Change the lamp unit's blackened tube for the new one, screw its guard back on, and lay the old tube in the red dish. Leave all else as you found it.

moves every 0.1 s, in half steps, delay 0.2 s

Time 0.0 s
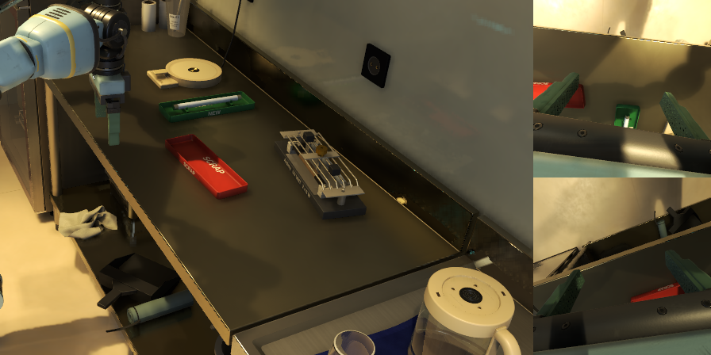C532 R435667554501600500459500591110e392618490 L417665640500600500458500591110e362631690

hold
B501499499
B503496498
B506493496
B508489493
B511486490
B514482489
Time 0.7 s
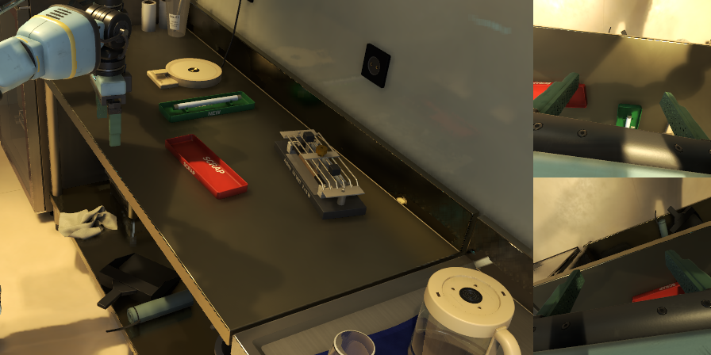C532 R437667552501600500460500592110e394618487 L420665638500600500459500591110e366631687

B516479487
B519476485
B521473483
B523470481
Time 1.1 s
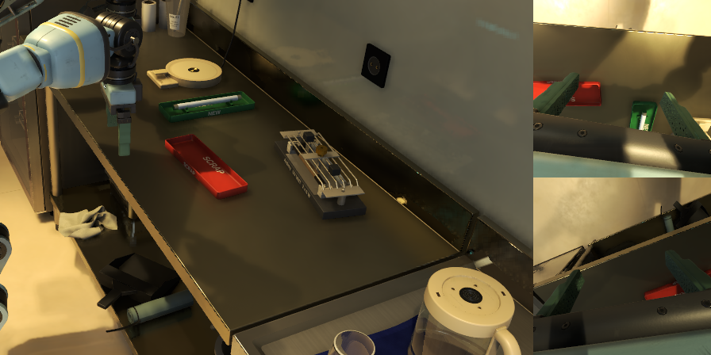C532 R445667542501600500464500593110e400618479 L430665628500600500463500593110e380631679

B524468480
B525467479
B527465478
B528463477
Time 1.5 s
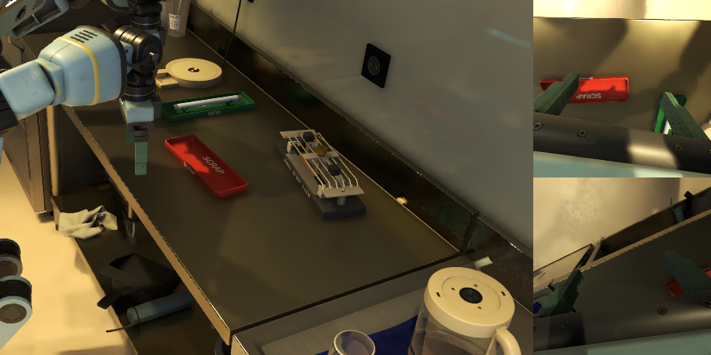C532 R455667528501600500468500595110e406618468 L445665615500600500467500595110e396631670

B529462476
B529462476
B530461475
B530461475
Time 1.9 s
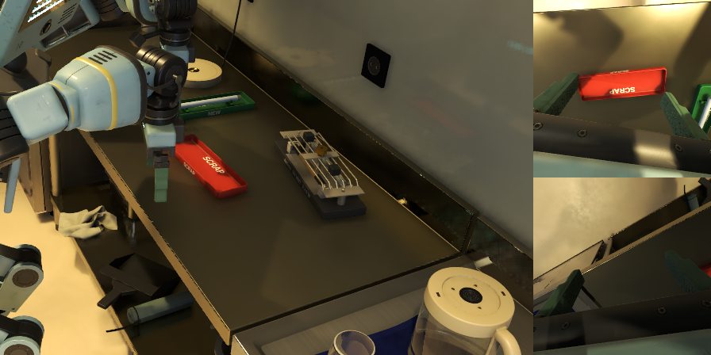C532 R470667504501600500476500597110e417618447 L467665592500600500475500597110e425631648

B529461476
B529462476
B528463477
B527464477
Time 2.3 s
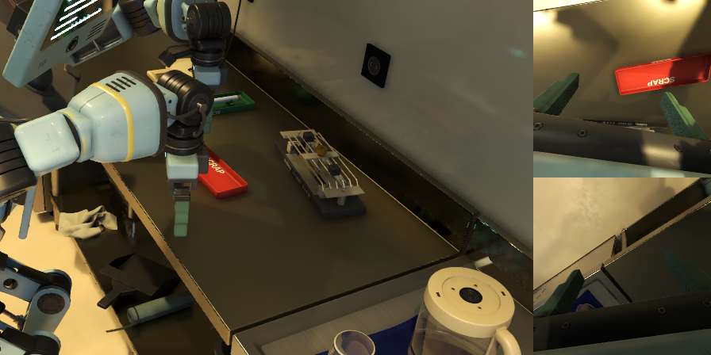C532 R481667484501600500483500598110e423618433 L484665572500600500482500598110e442631634

B526466478
B524468480
B523470482
B521473483
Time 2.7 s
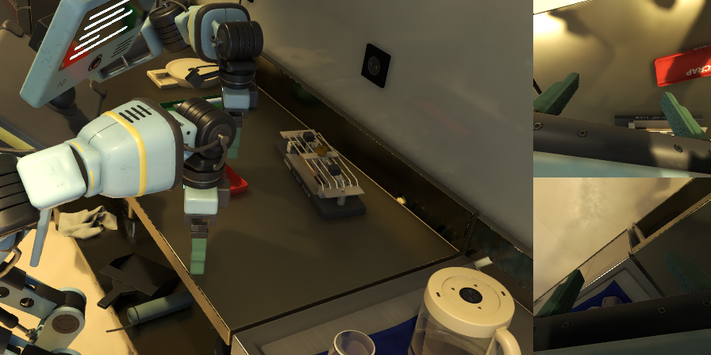C532 R491667462501600500490500599110e429618415 L499665549500600500489500599110e463631614

B519476484
B516479486
B514482489
B512485491
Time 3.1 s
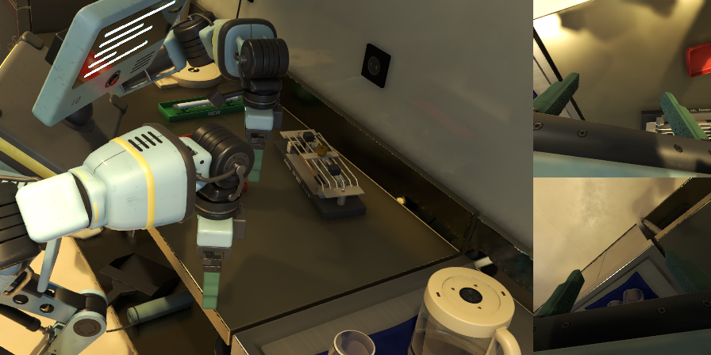C532 R497667445501600500495500600110e434618401 L511665531500600500494500600110e477631598

B509489493
B506492495
B503496497
hold
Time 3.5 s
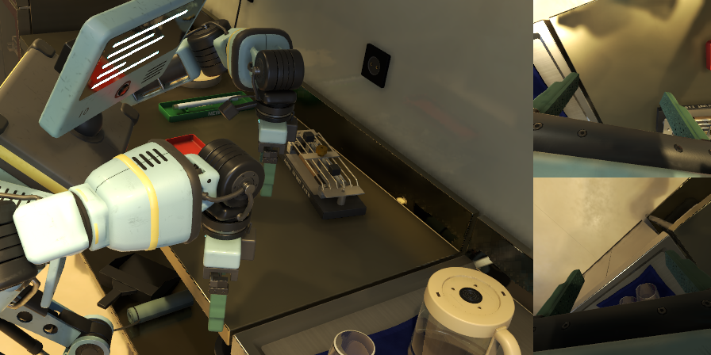C532 R500667435501600500498500600110e436618393 L517665521500600500497500600110e485631589

hold
hold
hold
hold
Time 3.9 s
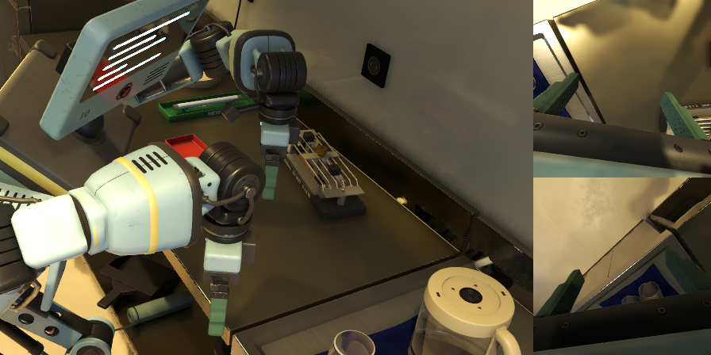C532 R500667434501600500498500600110e436618392 L517665520500600500497500600110e486631587

L509504524500500500460
L522508552500500500460
L533514577500500500460
L537516591500500500460
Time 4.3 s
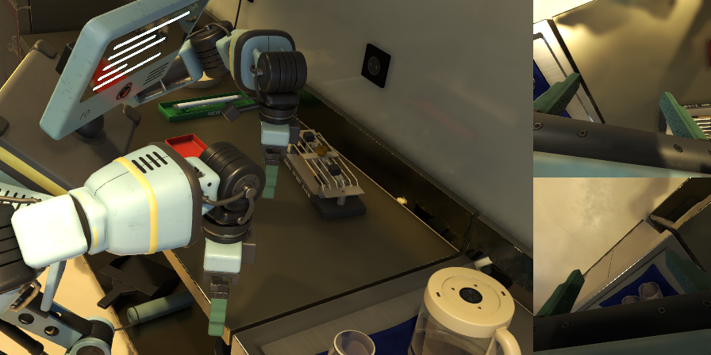C532 R500667434501600500498500600110e436618392 L518665521500600500498500600101e486631589

L541516598500500500472
L540516596e489518562
L541516598e486514557
L540516596e487518552
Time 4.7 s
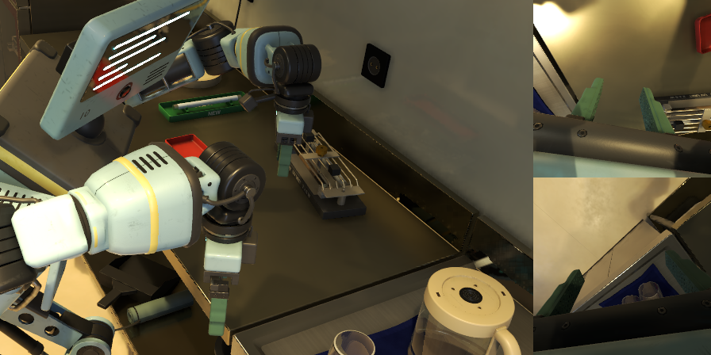C532 R501667434501600500498500600110e436618392 L526669540500600500498500600044e486636603

L542516597e485518549
L542516597
L540516596
L540516596
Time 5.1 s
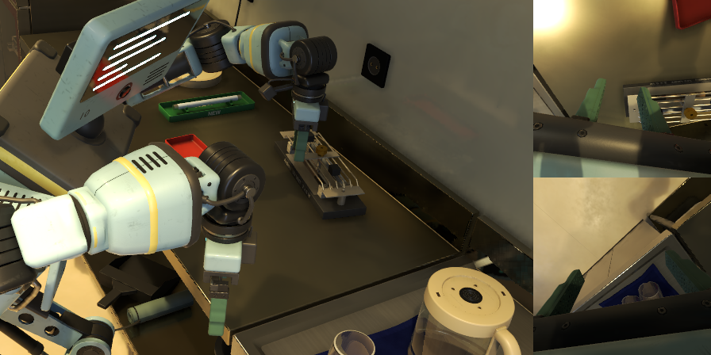C532 R501667434501600500498500600110e436618392 L536673565500600500498500600044e482640617

L540516596
L540516596
L540516596
L539516590
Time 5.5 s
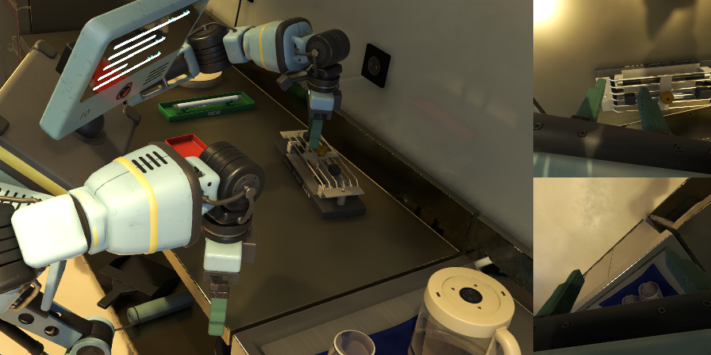C532 R501667434501600500498500600110e436618392 L543676583500600500498500600044e481644622

L530514570502498499500
L520508548
L511502524
hold
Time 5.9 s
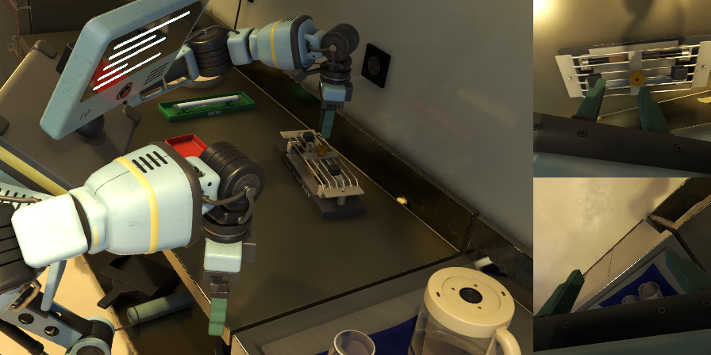C532 R501667434501600500498500600110e436618392 L551680604500600500497500600044e481647623

hold
hold
L498520505500504500500
L497542512500506500500e491512519
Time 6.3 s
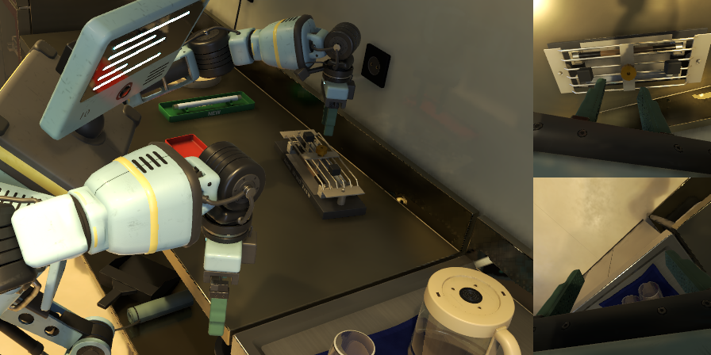C532 R501667434501600500498500600110e436618392 L552680606500600500497500600044e481647623

L498558514500508500500
L498564510500510500500
L498556505
L498542501
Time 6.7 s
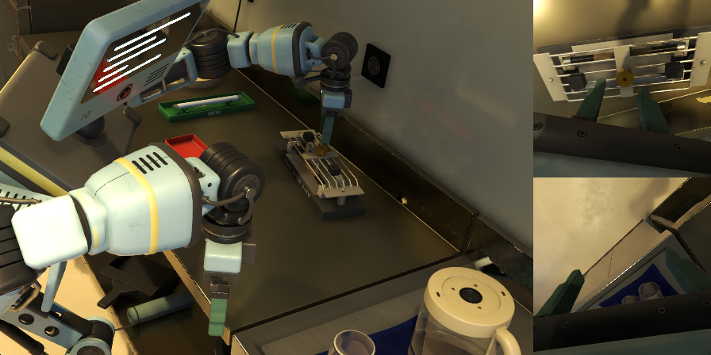C532 R501667434501600500498500600110e436619392 L552689608500600500502500600044e479652628

L499524498497500499500
L500514500
L502506499500500500500
hold
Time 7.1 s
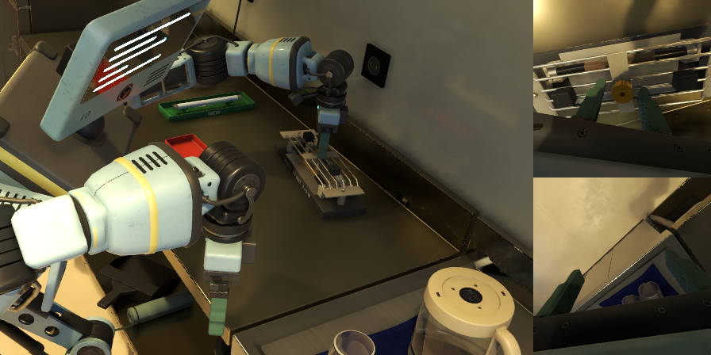C532 R501667434501600500498500600110e436619392 L552698608500600500504500600044e479655630

L500500500
L498498501500500500475
hold
hold
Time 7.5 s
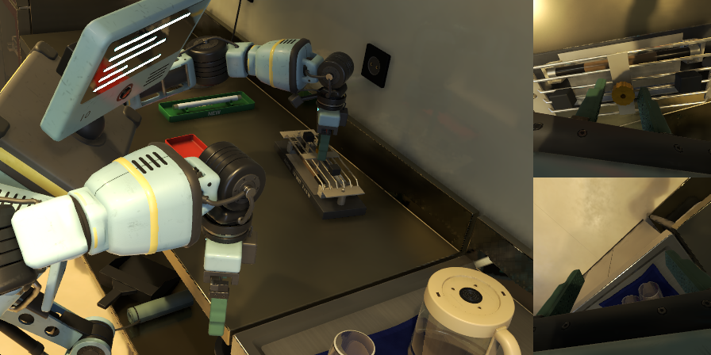C532 R501667434501600500498500600110e436619392 L552698608500600500504500600044e479655629

L502500499
L502500499500492500500
L502500499500454500500
L502500499500412500500
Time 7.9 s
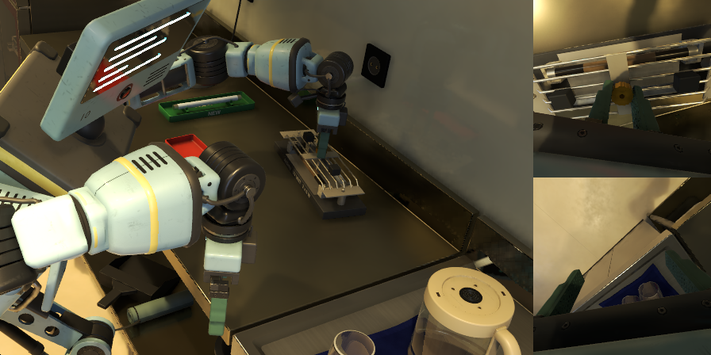C532 R501667434501600500498500600110e436619392 L552698608500600500503500600026e479655630

L502500499500392500500
L502500499500390500500
L502500499500388500500e499492498
L500500500500388500500
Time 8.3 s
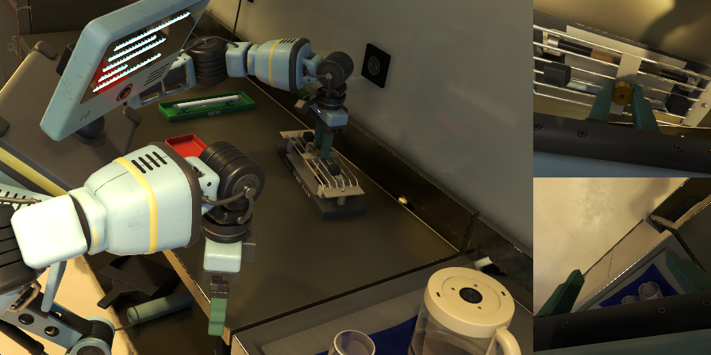C532 R500667434501600500498500600110e436619392 L552698608500600500451500587025e479655629

L500500500500388500500
L500500500500390500500
L500500500500390500500
L500500500500390500500e499490498
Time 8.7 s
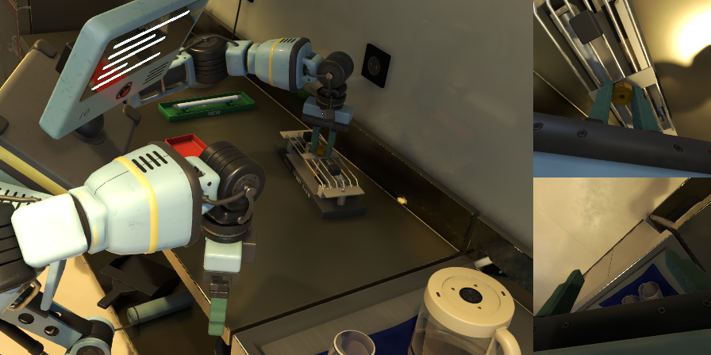C532 R501667434501600500498500600110e436618392 L552698608500600500402500521025e479654629

L500500500500388500500
L500500500500390500500
L500500500500390500500
L500500500501390502500
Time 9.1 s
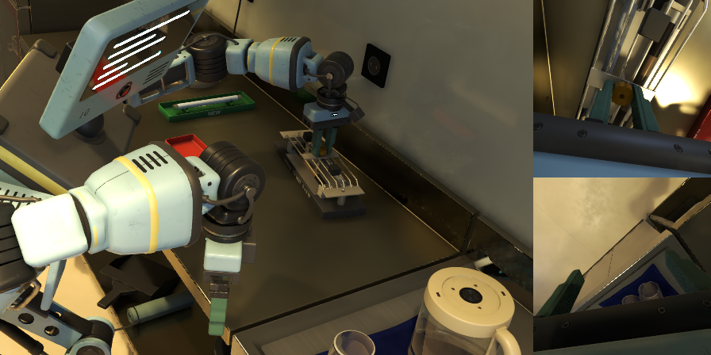C532 R501667434501600500498500600110e436618392 L552698608500600500419500442025e478652629

L500500500501390502500
L498500501500390500500e497486499
L497500499500390500500
L499500498500390500500
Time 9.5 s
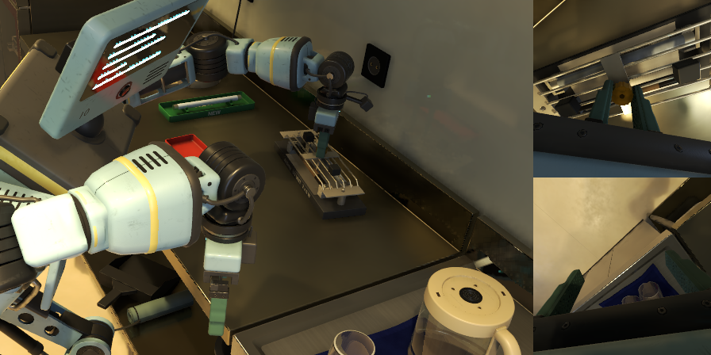C532 R501667434501600500498500600110e436618392 L552698608500600500489500401026e479652629

L499500498500388500500
L499500498500388500500
L499500498500390500500
L499500498500390500500
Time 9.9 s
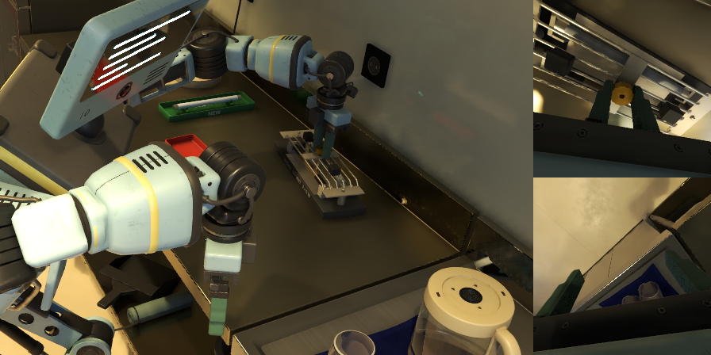C532 R501667434501600500498500600110e436618392 L552698608500600500566500425025e478650629

L499500498500390500500
L499500498500390500500e498486496
L499500498500390500500
L499500498500398500500
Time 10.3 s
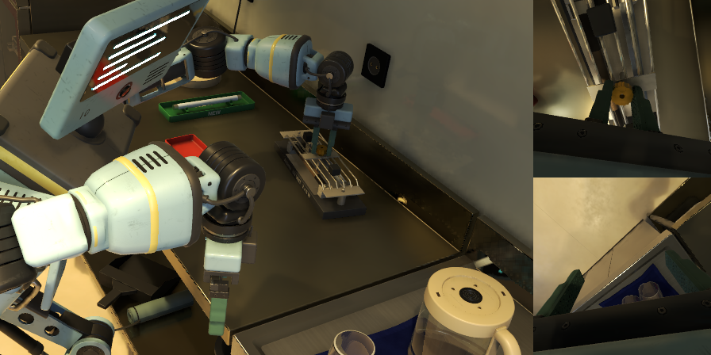C532 R501667434501600500498500600110e436618392 L552698608500600500600500499025e478649629

L501500497500436500500
hold
hold
hold
